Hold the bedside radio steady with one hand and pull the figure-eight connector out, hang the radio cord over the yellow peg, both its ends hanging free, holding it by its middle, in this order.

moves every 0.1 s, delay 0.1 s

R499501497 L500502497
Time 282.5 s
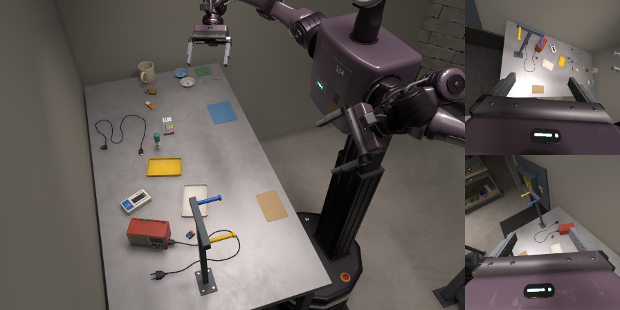C547 R478685517490551415402510517110e536685616 L553672413433572517476458588110e667664396

B503498505
B509493520
B517488537
B523484549
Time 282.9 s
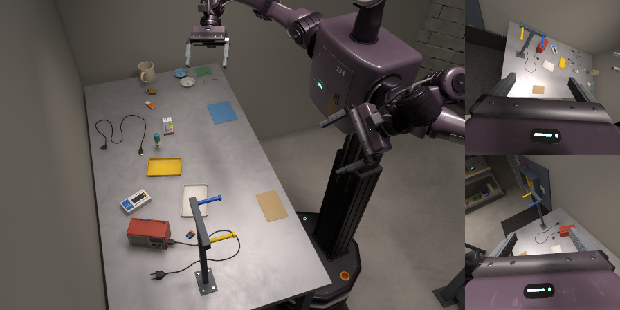C547 R475685513493551414401509513110e531685614 L556672412432572514473458587110e667663398

B524482553
B521484550
B515489538
B507495519
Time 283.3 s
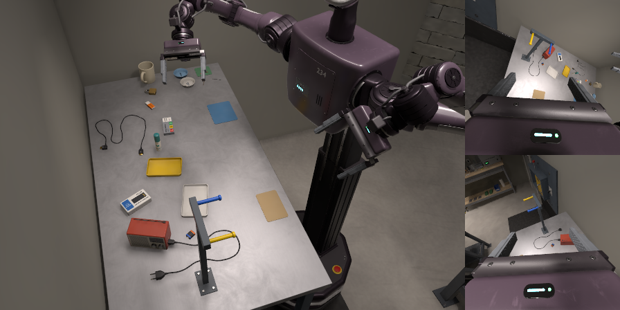C547 R459686495507551414401510498110e502685604 L554672408432573503459458581110e671664412

R511496499 L513502499
hold
L504503500
hold
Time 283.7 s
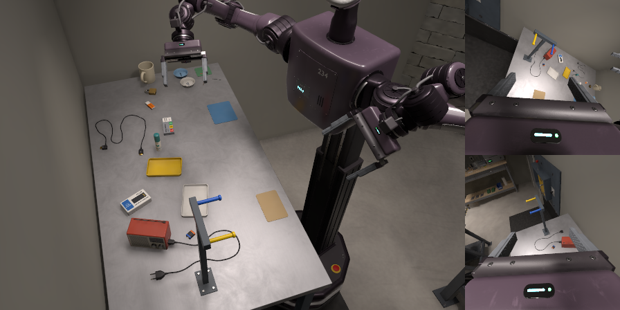C547 R462685492508551414400509496110e497686601 L559672407431572502458458580110e673665417

hold
hold
hold
hold
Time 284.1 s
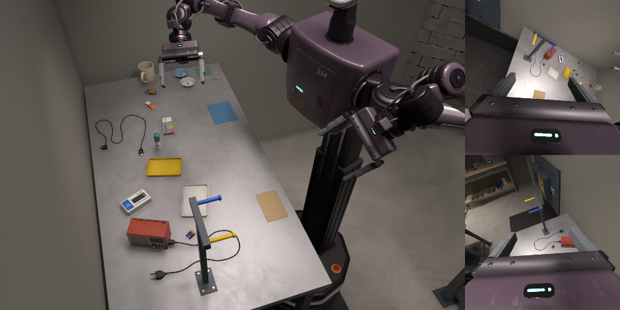C547 R460686492508551415401510496110e497685601 L556672407431573502458458580110e672664415

hold
R503500499
R501504499 L502505499
R500510498e502515500 L502511498e493506488
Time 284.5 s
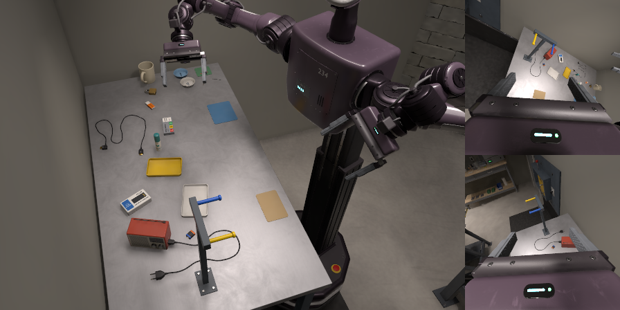C547 R461685492508551414401509496110e497685601 L557672407431572502458458580110e672664416

R501517498e502523500 L502519498e493515488
R502522498e502528500 L503525499e494520489
R502525499e503530500 L504528499e495521491
R502526499e504531500 L504528499e495521491
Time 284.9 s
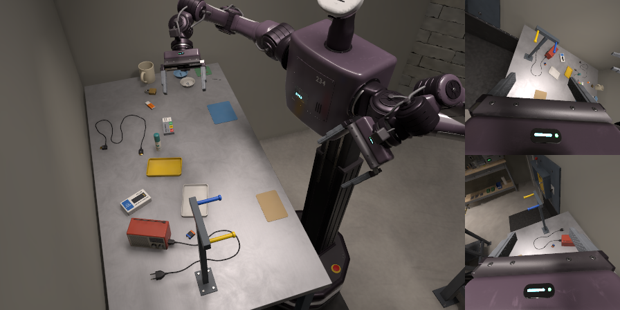C547 R461694492508551415401510496110e497692601 L557681407431573502458458580110e673671416

R502524499e503529500 L503526499e494520489
R502522499e502527500 L503524499e493519487
R501521498e502526500 L503523499e493519488
R501520498e502526500 L503522499e493518488
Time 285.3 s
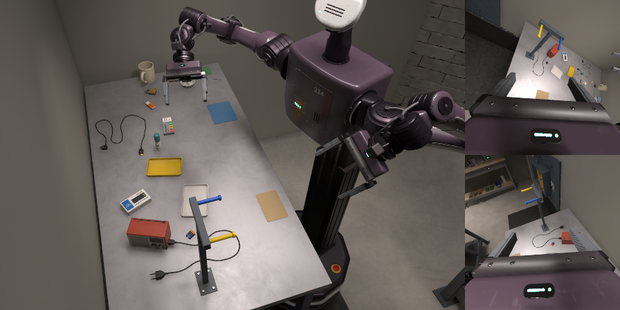C547 R461705492508551415401510496110e498703601 L557692407431572502458458580110e673681417

R502516499e501524500 L503518499e492517485
R502508499e501517500 L503511499e492510484
Re501508500
hold
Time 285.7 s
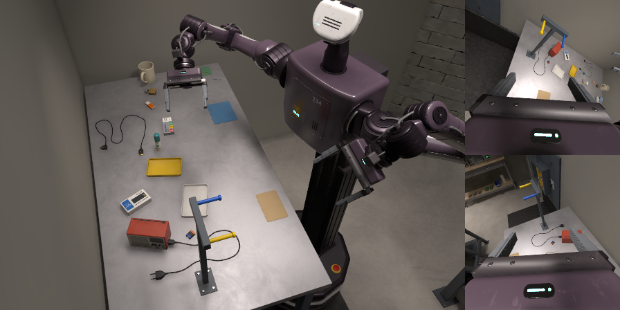C547 R461710492508551414401510496110e497711601 L557697407431573502458458580110e672689416

hold
hold
R500505497500502500500 L499506498499501501487
R499510494499504499500 L494510496499501501474
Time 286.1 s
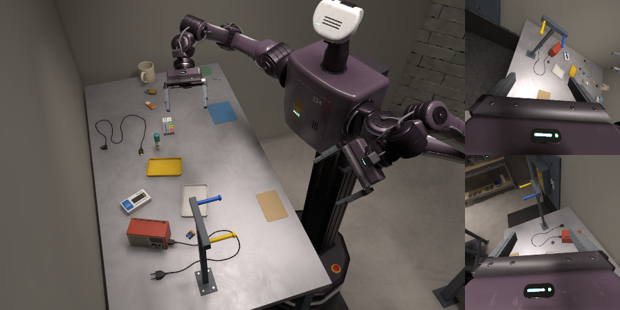C547 R461711492508551414401510497110e497710601 L557697407431572502458458581110e672689416

R497517491499506499500 L488514494498502501500e479506465
R494524489499508499500 L481519493497503501462e469513451
R491531485499511498500 L473525490496504502500e467510455
R489536483499513497500 L468529490495505502467e469503461
